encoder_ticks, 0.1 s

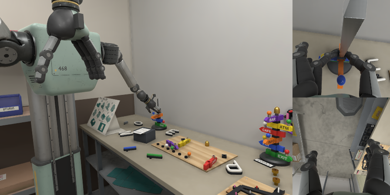R joints -37 142 61 118 -77 38 74, 443 -195 486, 0 0 -100, 0 100 0, 126, tips 0 -75 145, 23 74 147, 0 74 147, -23 74 147. L joints 79 134 -145 88 12 -17 -149, -54 850 150, 15 72 -68, 98 -20 0, 20, tips 0 21 145, 23 -87 140, 0 -17 146, -23 -87 140. Torso joints 935. Base. Camera 880 -448 485, -63 77 -13, 78 63 -4
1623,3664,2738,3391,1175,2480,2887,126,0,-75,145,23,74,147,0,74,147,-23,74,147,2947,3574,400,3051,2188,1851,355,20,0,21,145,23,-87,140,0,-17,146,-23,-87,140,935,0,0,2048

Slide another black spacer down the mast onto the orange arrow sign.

1624,3664,2738,3390,1174,2481,2887,126,0,-75,145,23,74,147,0,74,147,-23,74,147,2986,3583,381,3037,2195,1850,330,5,0,17,143,23,-87,140,0,-10,144,-23,-87,140,934,0,0,2048
